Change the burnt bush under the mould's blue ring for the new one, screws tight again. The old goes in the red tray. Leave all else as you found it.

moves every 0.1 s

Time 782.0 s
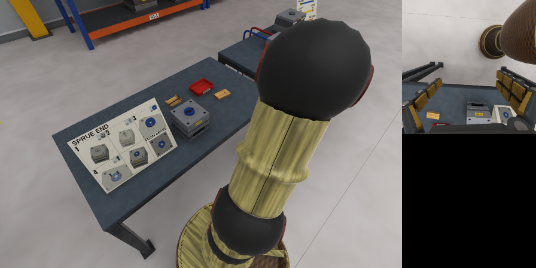C552 R568652379500600499433499426132e529533296

R500498498500500500460
R496499502500505500460
R490501507500512500460
R482503513500520500500
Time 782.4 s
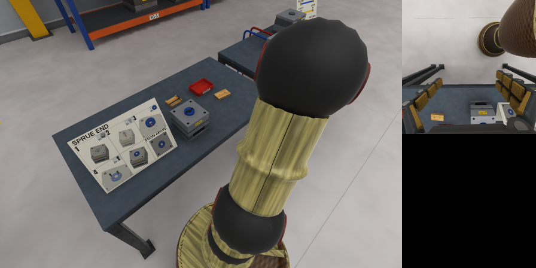C552 R565653381500600499425499434129e528534297

R476504518501527500500
R469506523501535500460
R463508527501541500460
R459509530500546501460
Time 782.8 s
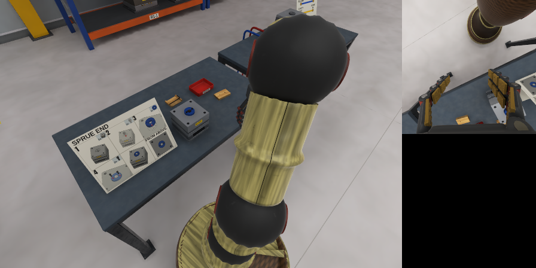C552 R552656391501600499402501480096e527535303

R457509532501550501460
R455509534501552501460
R454509534501552501460
R454509534501552501460
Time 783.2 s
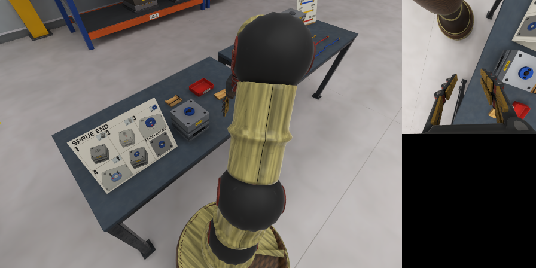C552 R537660404501600499410501543064e524539314

R454509534501552501460
R454509534501552501462
R455510534501553501500
R456509533502552501500
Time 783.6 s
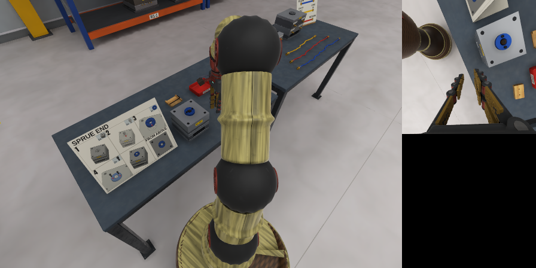C552 R516665420501600499472502596023e519545327

R457509533502550501500
R459508530501547501500
R462508528501544501500
R466506525501539501500
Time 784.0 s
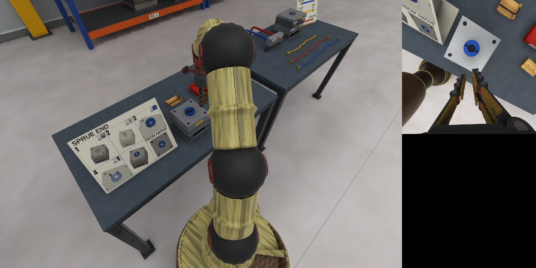C552 R500669433501600499535501593017e512552338

R470505522501535501500
R475504519501530501500
R479505515501526500500
R485507511501519500500
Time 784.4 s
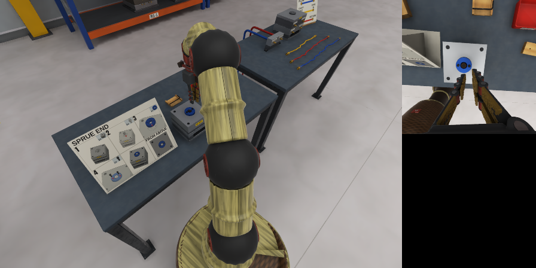C552 R490672440501600499570500571017e507558346

R490511506501511501500
R496512502501505501500
R499510500
R500506498
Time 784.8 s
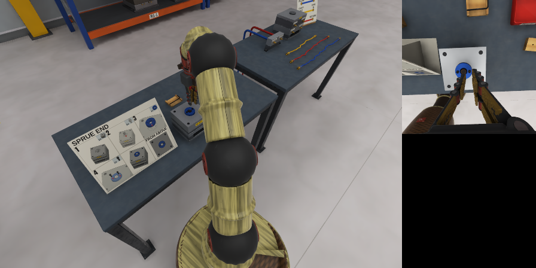C552 R488677442500600500575500566017e506561349

R500502498
hold
hold
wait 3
R500497497
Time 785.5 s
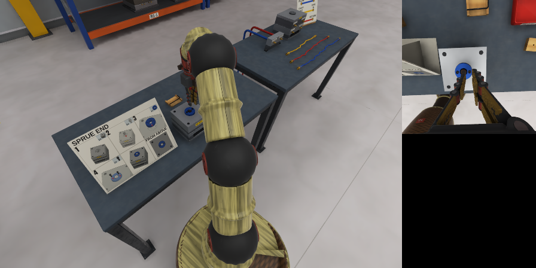C552 R488677442500600500575500567017e506561349

R500496497
hold
hold
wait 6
R500503499500499500500
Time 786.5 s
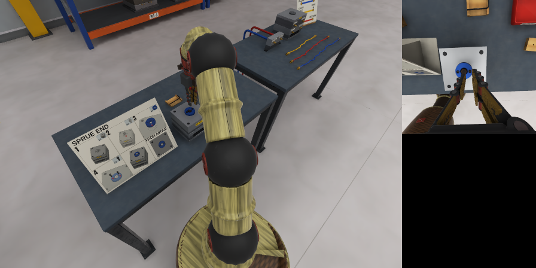C552 R488677442500600500575500567017e506561348

R500507499
R500511499500498500500
R500512500501498500500
R500512499501498500500
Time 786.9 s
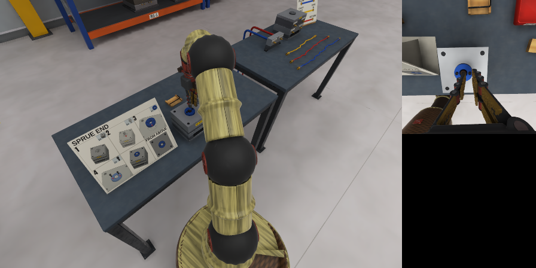C552 R488682442500600500573500568017e506563350

R500511499
R500508498
R501507498500500500500
R500504498
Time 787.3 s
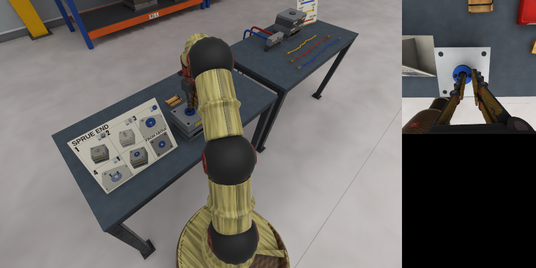C552 R488686442500600500572500569017e505565351

R500503499
R500500499
hold
R501499498500500500483
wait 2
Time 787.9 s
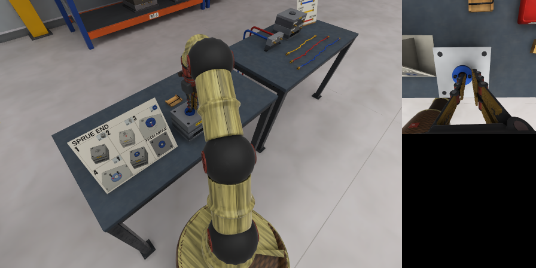C552 R488687442500600500572500569017e505565352

hold
hold
R500499499
hold
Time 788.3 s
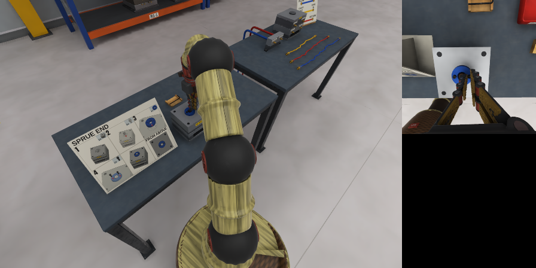C552 R488687442500600500572500569007e505565352

hold
R501498497500498500500
R501498498500487500500
R501498497500474499500
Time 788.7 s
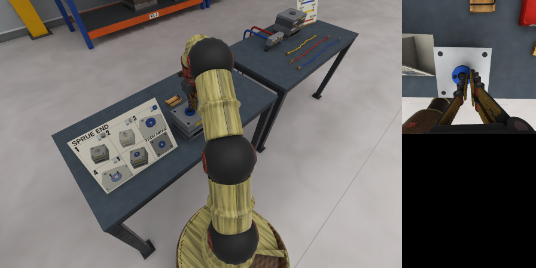C552 R488687442499600500568500574005e506565352

R501498497500458499500
R501498498500447500500
R501498498500442500500
R501498498500441500500
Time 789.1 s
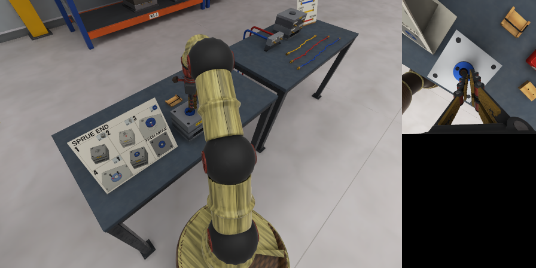C552 R488687442500600500506500600005e505565352

R501498498500441499500
R501498498500441499500
R501498498500442500500
R501498499500442500500
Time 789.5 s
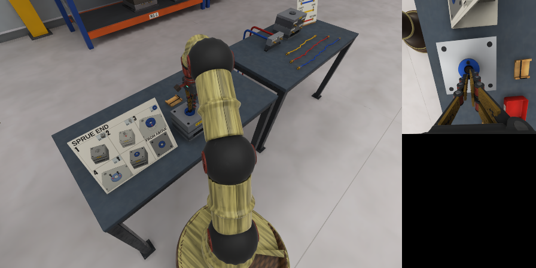C552 R489687442500600500430500572005e506565352

R500498499500441500500
R500498499500441499500
R500498498500441499500
R500498498500441500500
